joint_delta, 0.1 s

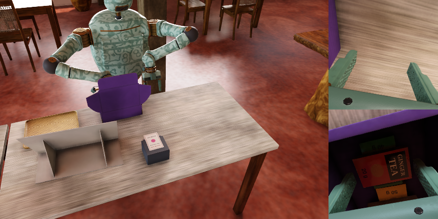R joints 95 43 -111 121 99 -84 17, 393 -168 48, 0 1 -100, -100 2 0, 90. L joints 112 29 -123 136 81 -84 138, 392 118 103, 36 -1 -93, 1 100 0, 79. Torso joints 286. Base. Camera 1643 -299 1020, -72 28 -63, 36 93 1

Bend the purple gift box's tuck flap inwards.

R571501517535588460525500 L507503502504508500497506 B500500500
